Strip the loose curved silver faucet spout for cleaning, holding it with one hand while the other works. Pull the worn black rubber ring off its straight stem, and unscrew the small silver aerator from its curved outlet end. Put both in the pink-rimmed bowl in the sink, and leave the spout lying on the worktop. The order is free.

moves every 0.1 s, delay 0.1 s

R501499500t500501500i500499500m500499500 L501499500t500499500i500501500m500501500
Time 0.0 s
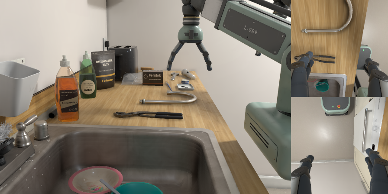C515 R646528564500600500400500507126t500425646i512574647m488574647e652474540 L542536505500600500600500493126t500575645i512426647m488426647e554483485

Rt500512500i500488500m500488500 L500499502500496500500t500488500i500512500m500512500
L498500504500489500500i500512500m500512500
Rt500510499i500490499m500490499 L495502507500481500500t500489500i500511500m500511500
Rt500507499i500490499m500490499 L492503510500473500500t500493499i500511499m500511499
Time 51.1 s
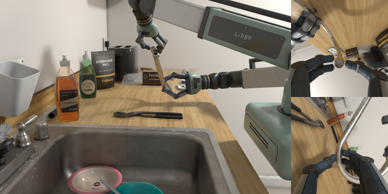C515 R521559523401509490489405530009t500485645i512512645m488511646e598547510 L509524540523576561412490546019t500519629i512483631m488483631e514484487

L501499500499496497500t500501500m500501500
L501499500499495496500t500498498i500503498m500502499
L501499500498492494500t500494496i500506496m500505497
L501498500494479482500t500496497i500504498m500503498
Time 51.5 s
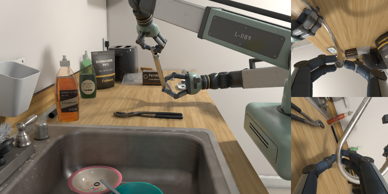C515 R521559523401509490489405530009t500485645i512512645m488511646e598547510 L509524540523576561409494541014t500518629i512486630m488487630e514484487

L501498500490463469500i500504498
L501498500486451459500t500496498i500505498m500503499
L501498500485445455500t500495497i500506497m500504498
L501498500484444453500t500494497i500507497m500505498
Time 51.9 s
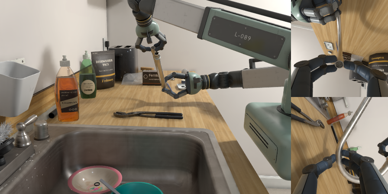C515 R521558523401509490489405530009t500485645i512512645m488511646e598547510 L509524540524575562405530500013t500517628i512486630m488488630e513484487

L501499499485443453500t500492496i500507496m500505497
L501499499485444453500t500491495i500508495m500506496
L502498499484444453500
L502498500484444453500t500489495i500511495m500508496
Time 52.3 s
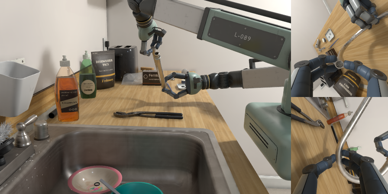C515 R521559522401509490489405530009t500485645i512512645m488511646e598547510 L509524540523573564453566441012t500517628i512486630m488488630e514485485

L502498500484443453500
L501498500484443453500
L501498500484443453500
L501498500485444453500
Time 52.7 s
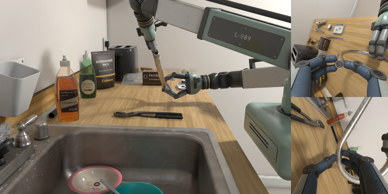C515 R521558523401509490489405530009t500485644i512512645m488511646e598547510 L509524540520573565536556425012t500517629i512487631m488488630e515486485

L502498500485444453500
L502497500485444453500
L502497500484443453500
L501497500484443453500
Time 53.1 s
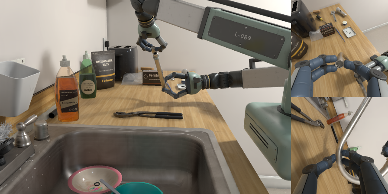C515 R521558523401509490489405530009t500486644i512512646m488511646e598547510 L509524540518574565593508465012t500517629i512487631m488488630e516485484

L501497500484444453500
L501498500484444453500
L501498500485444453500
L501497500485443453500
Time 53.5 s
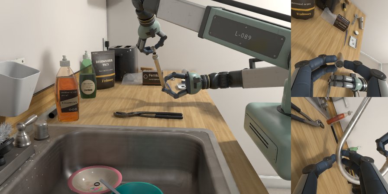C515 R521558523401509490489405530009t500486644i512512646m488511646e598547510 L509524540518576562584456530012t500516629i512486631m488488630e517484485

L501497500485443453500
L501497500484443453500
L501498500484444452500
L501498500485444452500
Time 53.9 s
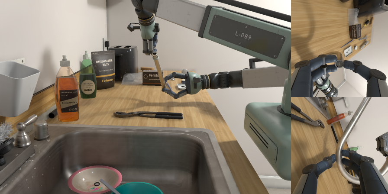C515 R521558523401509490489405530009t500486644i512512646m488511646e597547510 L509524540519577561515437576012t500516629i512486631m488488630e516483486

L501498500486447455500t500492496i500509495m500507497
L501498500490463469500t500497499i500503499m500502499
L501498500495482485500t500501500i500499500m500499500
L501499500499496497500t500503500i500497500m500497500
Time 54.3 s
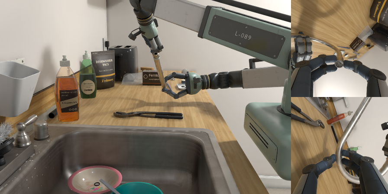C515 R521559523401509490489405530009t500485644i512512646m488511646e597547510 L509524540521577560448457573013t500517630i512486631m488488631e515483487

L501499500501505505500t500505500i500495500m500495500
L502499500506521518500t500506499i500493499m500492499
L502499500511538532500t500503500
L502499500514551543500i500498500m500496500
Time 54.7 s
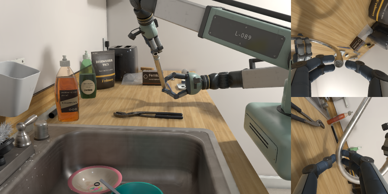C515 R521559522401509490489405530009t500485644i512512646m488511646e598548510 L509524540521577560461450577024t500522629i512480631m488481630e515483487

L502499500515556547500
Ri500474486 L502498500516558548500i500501500
L501499500516558548500
L501499500516558549500
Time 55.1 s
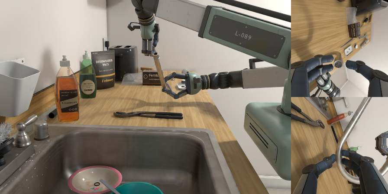C515 R521559522401509490489405530009t500485644i512512646m488511646e598548510 L509524540519577561542437566026t500522630i512479631m488479631e516483487

L501499499516558549500
L501499499516558549500
L501499500516558548500
L501499500516558548500
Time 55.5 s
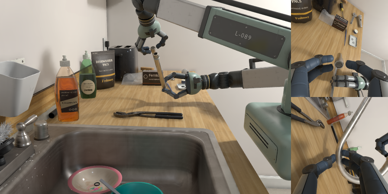C515 R521559522401509490489405530009t500485644i512512646m488511646e598547510 L509524540518575563596472507026t500522630i512479631m488479631e517484485

L501499500516558548500
L501499500516558549500
L501499500516558549500
L501499500516558548500
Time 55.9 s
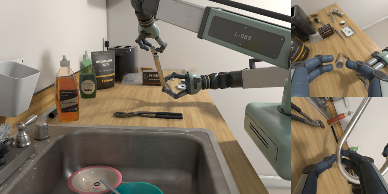C515 R521559522401509490489405530009t500485644i512512646m488511646e598547510 L509524540519574565578529444026t500522630i512479631m488479631e516485485

L501498500515555546500
L501498500511539533500
L501498500506521518500
hold
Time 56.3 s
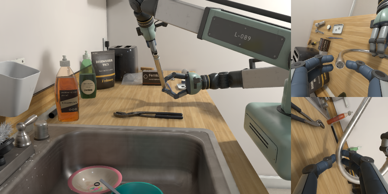C515 R521559522401509490489405530009t500485644i512512646m488511646e598547510 L509524540521573565516563424026t500522630i512479631m488479631e515485485

hold
hold
hold
L502500499500499499500t500490500i500505500m500511500
L501500499499497498500
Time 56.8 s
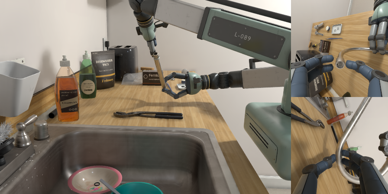C515 R521559522401509490489405530009t500485644i512512646m488511646e598547510 L509524540521573565512564424025t500522630i512479631m488479631e515485485

L501500499499496497500t500496500i500505500m500505500
L501499500499496496500t500504499i500505500
L501499500499496496500i500505500
L501499500498493494500t500499498i500501499m500502499
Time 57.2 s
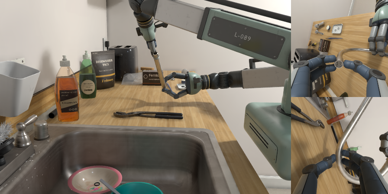C515 R521559523401509490489405530009t500485644i512512646m488511646e598547510 L509524540521573565518563424016t500518630i512485631m488486631e515486484

L501499500494478482500t500493497i500503498m500506498
L502498500489462469500i500503497m500506497
L502498500486449459500i500503498
L502498500484444454500i500504498m500506497
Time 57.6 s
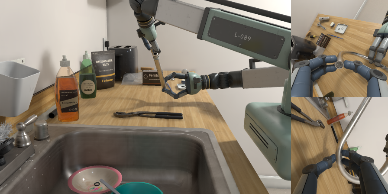C515 R521559522401509490489405530009t500485644i512512646m488511646e598547510 L509524540520573565552548429013t500517629i512487630m488487631e515486484

L502498500484443453500t500493497i500505498m500507497
L502498500484442452500t500492496i500506497m500508496
L502498500484442453500t500491495i500507496
L502498500484442452500t500490495i500508496m500510495
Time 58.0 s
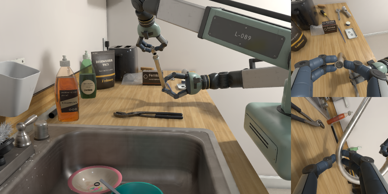C515 R521559523401509490489405530009t500485644i512512646m488511646e598547510 L509524540518575564597496478012t500517629i512487630m488487631e517485485

L501498500484442452500
L501498500484442452500t500489494i500509495m500511494
L501498500484442453500
L501499500484442453500
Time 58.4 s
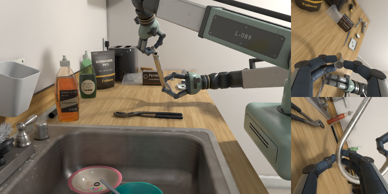C515 R521559522401509490489405530009t500485644i512512646m488511646e598547510 L509524540518577561572447545012t500516629i512487630m488487631e517484486

L501499499484442453500
L501499499484442452500
L501498500484442452500
L501498499485446455500
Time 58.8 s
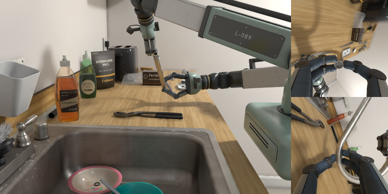C515 R521559522401509490489405530009t500485644i512512646m488511646e598547510 L509524539520578560494440580012t500516629i512486630m488487631e516483487

L500494496489461468500
L499490493494479482500
Rt500532481 L499490493
Lt500493497i500507497m500509496
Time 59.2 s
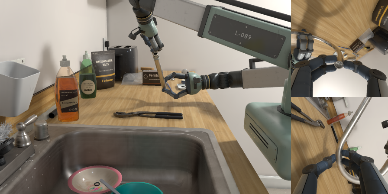C515 R521559522401509490489405530009t500485644i512512646m488511646e598547510 L509522538522577560443461572012t500516629i512486630m488487631e514482487

hold
Lm500509495
L501498500
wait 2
L495494490500507506500
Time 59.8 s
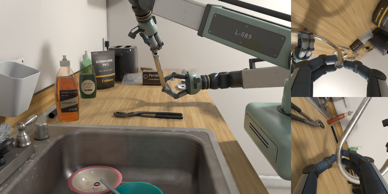C515 R521559522401509490489405530009t500485644i512512646m488511646e598547510 L508521538522577560442461572012t500516629i512487631m488487631e513481486

L487488478501514512500
L477481464502523518500
L472477455503530523500
L470477449503534525500
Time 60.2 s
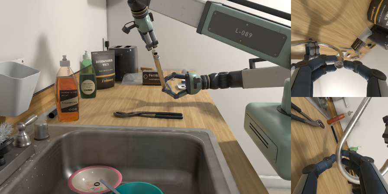C515 R521559522401509490489405530009t500485644i512512646m488511646e598547510 L503518530522579557462453580012t500516629i512487631m488487631e510478482

L471480446502537526500t500492496m500509494
R503497498498502496500 L473486443501538526500t500491496i500508496m500510494
R505496496497504492500 L475491441501540525500t500490495i500509495m500511493
R506495494494507486500 L477495438501541525500t500489494m500512493
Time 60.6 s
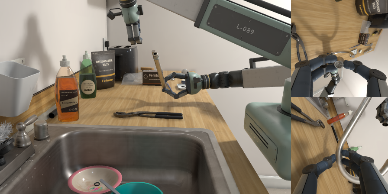C515 R521559522401511491487406531009t500485644i512512646m488511646e598547510 L493512511520584550513447584012t500516629i512487631m488487631e502470471

R507494493493509482500 L479497437501542524500
R508494492492510480500 L480501438500543524500
R508494492492511480500 L481505439500544523500
R509495492492511479500 L482512440500545523500
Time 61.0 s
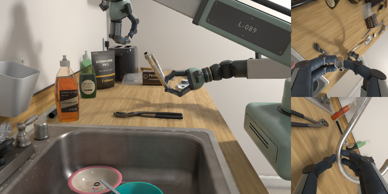C515 R523558520405531499471413540009t500485644i512512646m488511646e598537503 L485512490518589542564457564012t500516629i512487631m488487631e497467457

R508494492492511479500 L483517441500546523500
R508495492493511479500 L485523443500547522500
R508496492493511479500 L486527444498549520500
R508498492492511479500 L486531445496551518500
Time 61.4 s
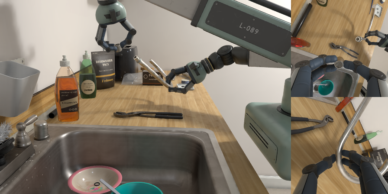C515 R526557517416553506457426552009t500486644i512512646m488511646e596525497 L479519470514593534596479520012t500516629i512487631m488487631e494470444

R508499493492512479500 L486533445495552516500
R509501493492512479500 L486533446495553513500
R509502492492511479500 L486533446494554511500
R509503492492511480500 L487534448495553511500
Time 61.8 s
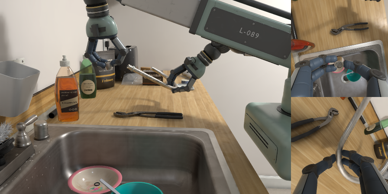C515 R529558515433573510448443564009t500486644i512512646m488511646e590515492 L474530451513597521593495463012t500516629i512487631m488487631e490477434

R508505492492511480500 L488536450495551511500
R508507492492511479500 L490539455497547511500
R508508491492511479500 L491542461497544511500
R509509492492511479500 L493546468498540510500
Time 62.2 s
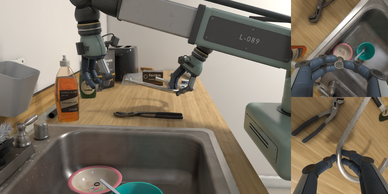C515 R532561512454588510446463575009t500486644i512512646m488512646e581509490 L470543434509599509557502418012t500516629i512487631m488487631e488487426

R508509492493510480500 L495550475497537508500
R507507493494509483500 L497556483497533506500
R506505495495507486500 L498560490497529505500
R504503497 L500563495497526504500
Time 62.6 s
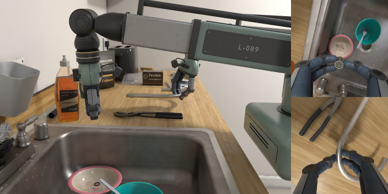C515 R535564509475597506449481584009t500486644i512512646m488512646e571507490 L467561425504600504518503402012t500516629i512487631m488487631e490501421

R502501498498502496500 L501562499498524503500
L502554501498520502500
L502542501498515501500
L501525500499509501500
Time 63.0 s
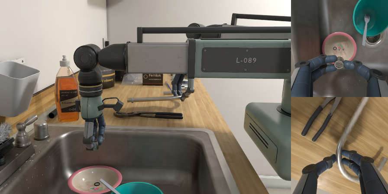C515 R535565508481598504450487586009t500486644i512513646m488512646e568507491 L467582425501600501491501400012t500516629i512487631m488487631e492518421

L501511500
hold
hold
hold
R499500503502500501500 L501508501
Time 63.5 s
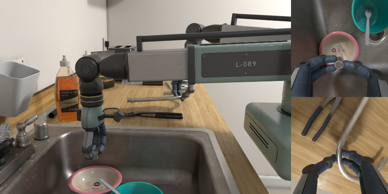C515 R535565508481598504450487586009t500486644i512513646m488512646e568507491 L467586425501600500485500401012t500516629i512487631m488487631e492523422

R496503505504500502500 L500519501
R493506507506500503500 L500532501
R491508507507501503500 L499539502499500501500
R492509507507501503500 L500542502
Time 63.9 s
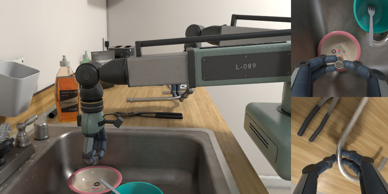C515 R534566509480598508450483585009t500486644i512513646m488512646e567508490 L467592425501600500486500401012t500516629i512487631m488487631e492528422

R493509506506501503500 L500540502
R496509504 L500533501
R498509502 L500525500t500490495m500512492
R500508501 L501517500
